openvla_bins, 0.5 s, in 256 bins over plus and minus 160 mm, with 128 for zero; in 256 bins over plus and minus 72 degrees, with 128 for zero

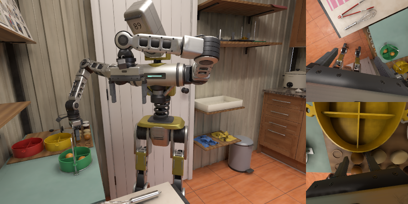R -488 223 1090, 3 97 23, -62 -17 77, 51. L -91 -8 638, 3 97 23, -97 -3 24, 110. Base. Camera 503, -3 -97 -23

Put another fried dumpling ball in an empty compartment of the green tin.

129 140 131 128 128 128 118 128 128 128 128 128 128 255 128 128 128
